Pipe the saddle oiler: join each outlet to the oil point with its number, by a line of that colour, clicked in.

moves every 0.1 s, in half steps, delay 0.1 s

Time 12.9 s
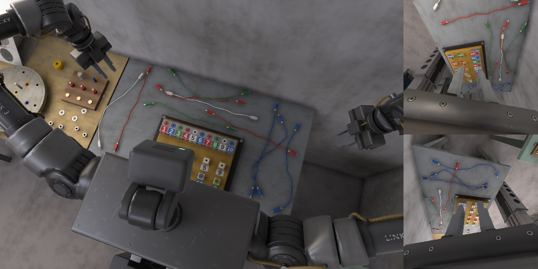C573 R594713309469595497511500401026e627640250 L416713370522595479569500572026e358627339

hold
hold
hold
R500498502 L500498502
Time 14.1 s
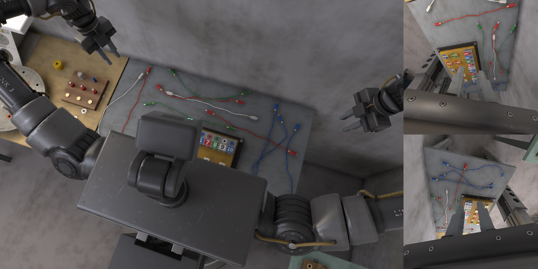C573 R600714327469595496511499401026e632638265 L422714387522595478569501572026e363625354

hold
hold
hold
hold
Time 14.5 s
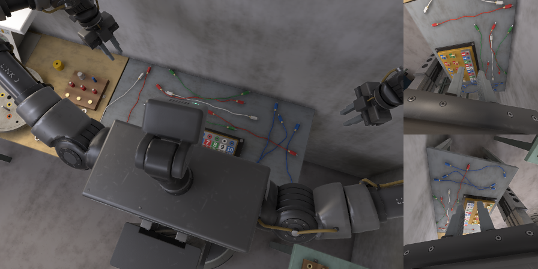C573 R598712322469595497511500401026e632639264 L420712382523595479569499572026e362625353

hold
hold
hold
hold
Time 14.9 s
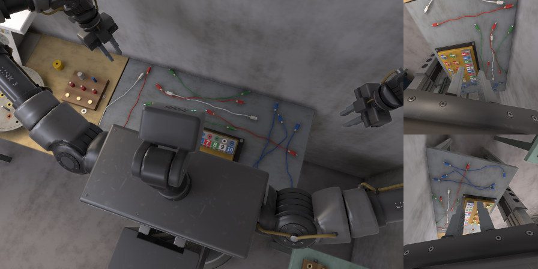C573 R600713325469595496511499401026e632638265 L421713386522595478569501572026e363625354

hold
hold
B495500500
B483500500
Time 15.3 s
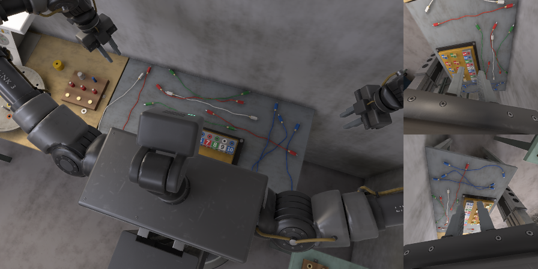C573 R599712322469595497511500401026e632638264 L420712383522595479569500572026e363625353

B471500500
B467500500
B476500500
hold
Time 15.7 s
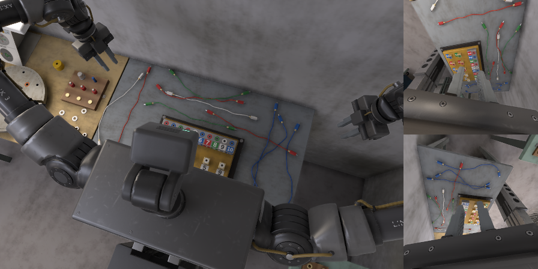C573 R594712310469595497511500401026e628638253 L416712370523595479569499572026e359625342

hold
hold
hold
hold
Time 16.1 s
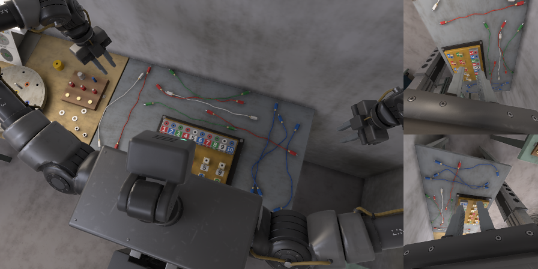C573 R596714314469595496511499401026e628638253 L417714374522595478569501572026e359625342

hold
hold
hold
hold
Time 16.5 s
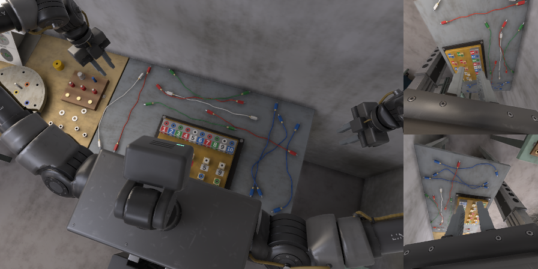C573 R595712310469595497511500401026e628638253 L416712371523595479569500572026e359625342

hold
B500500500
B492500500
B478500500
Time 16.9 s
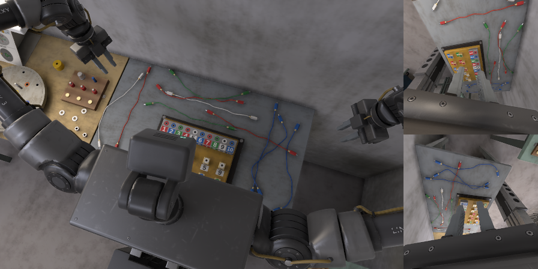C573 R595713311469595496511499401026e627638252 L416713372522595478569500572026e359625341

B466500500
B461500500
B466500500
B479500500
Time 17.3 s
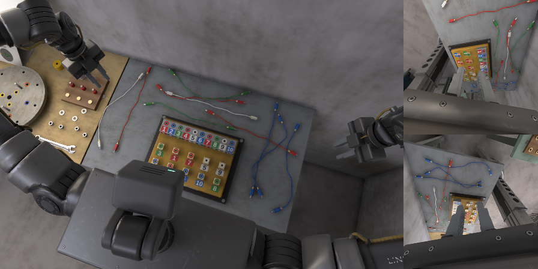C573 R589712295469595497511500401026e623638237 L411712355523595479569500572026e354625326

hold
hold
hold
hold
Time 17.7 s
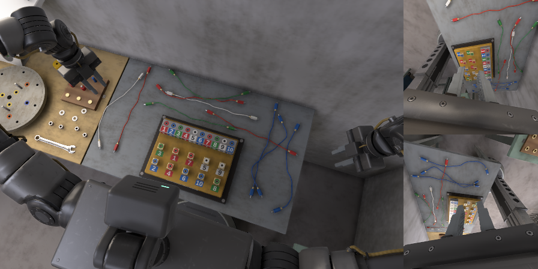C573 R590713296469595496511499401026e622638236 L411713356522595478569500572026e353625325

hold
hold
hold
hold
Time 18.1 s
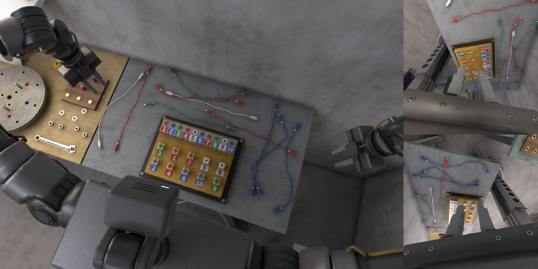C573 R589712293469595497511500401026e622638236 L410712354523595479569500572026e353625325

hold
hold
B501500500
B509500500
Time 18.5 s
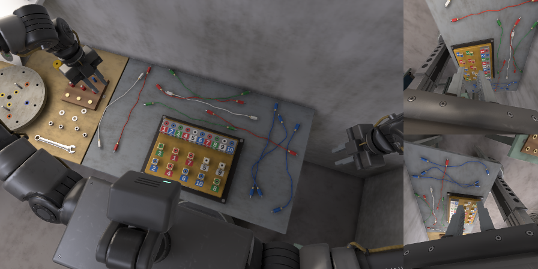C573 R589713295469595496511500401026e622638236 L411713356522595479569500572026e353625325

B521500500
B527500500
B520500500
hold
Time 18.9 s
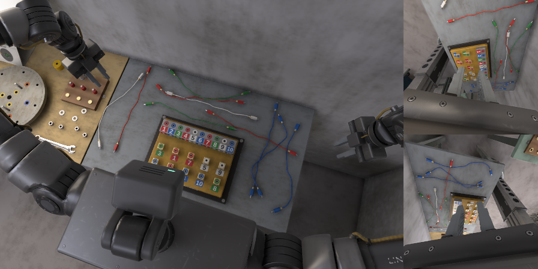C573 R593713304469595496511500401026e625638245 L414713365522595478569500572026e356625334

hold
hold
hold
hold
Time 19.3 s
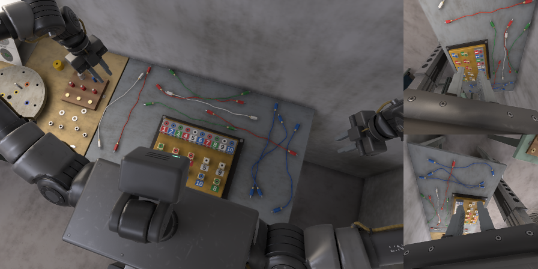C573 R591712301469595497511501401026e625638244 L413712361523595479569499572026e356625334

hold
hold
hold
hold
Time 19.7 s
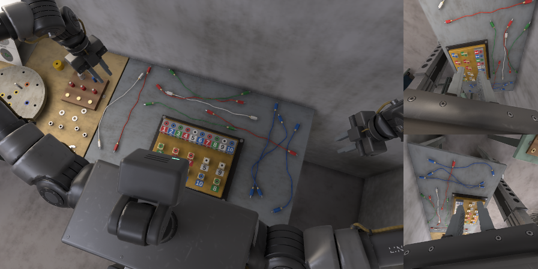C573 R593713305469595496511499401026e625638245 L414713365522595478569500572026e356625334

hold
hold
L498502502
L495504509500498500500
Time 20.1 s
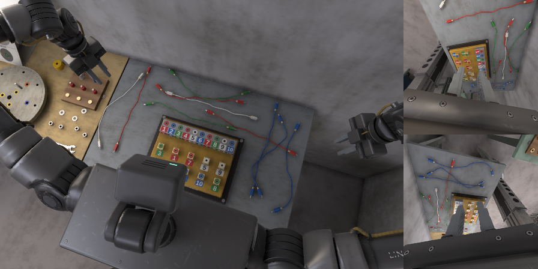C573 R592712303469595497511500401026e625638245 L413713364522595479569500572026e356625334

L487502509502496500500
L475498507504492500500
L464498504506490501500e480500478
L456502505506488501500e477498474
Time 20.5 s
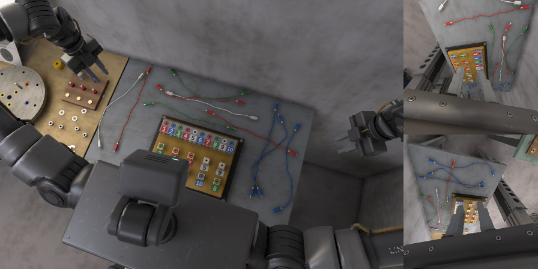C573 R592713303469595496511500401026e625638245 L409713365523596482565498576026e353626331

L452504507506486501500e470502469
L447508510506484499500e464512466
L441512508508484499500e459516460
L436514505508482499500e455522459
